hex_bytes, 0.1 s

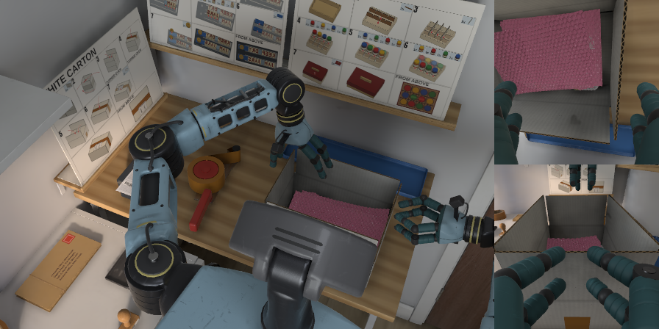R 348 934 695, -88 23 41, 42 0 91, 20, tips 19 -18 130, 19 18 131, -19 18 130, -19 -19 130. L 120 889 822, 21 97 -11, -85 23 48, 112, tips 18 66 131, 19 -66 131, -19 -66 131, -19 66 131. Base. Camera 1993, -1 74 68, 100 1 0

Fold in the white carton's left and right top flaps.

81A8008407F97D47F3C8A8008008008008008008008008008008008007FB7E587584B80D7DA000800800800800800800800800800800800800800800800
